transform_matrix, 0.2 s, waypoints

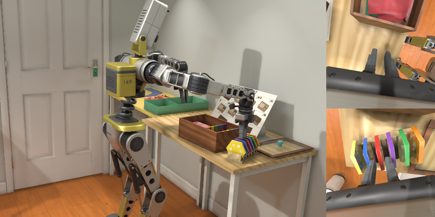R 343 -537 117, 0 0 -100, 94 35 0, 22. L 338 -38 182, 0 -26 -97, -100 -6 1, 18. Base. Camera -922 -1793 686, 52 82 -25, 85 -53 4
right matrix: -0.345 0.938 0.001 0.343 0.938 0.345 -0.001 -0.537 -0.002 0.001 -1.000 0.117; gripper: 0.022
left matrix: 0.057 -0.998 0.004 0.338 -0.965 -0.056 -0.258 -0.038 0.258 0.011 -0.966 0.182; gripper: 0.018
base: 0.000 0.000 0.000

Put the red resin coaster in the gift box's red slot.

right matrix: -0.341 0.940 0.001 0.341 0.940 0.341 -0.001 -0.537 -0.001 0.001 -1.000 0.116
